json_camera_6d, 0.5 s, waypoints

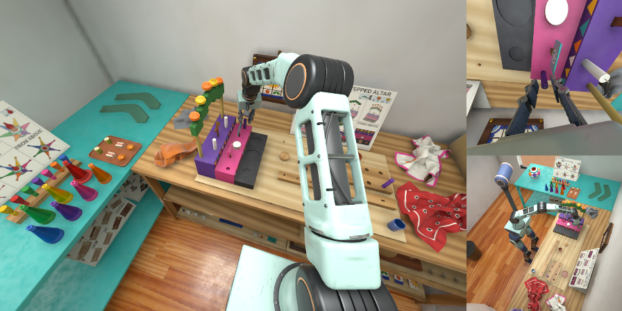R 61 -177 898, -3 38 93, -99 8 -7, 32. Base. Camera 751, 0 -62 -79
{"arm": {"position": [0.061, -0.177, 0.898], "rotation": [0.102, 0.923, -0.372, -0.994, 0.082, -0.067], "gripper": 0.032}, "base": [0.000, 0.000, 0.000]}

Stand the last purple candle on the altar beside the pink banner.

{"arm": {"position": [0.128, -0.184, 0.835], "rotation": [0.044, 0.924, -0.380, -0.999, 0.036, -0.030], "gripper": 0.032}, "base": [0.000, 0.000, 0.000]}
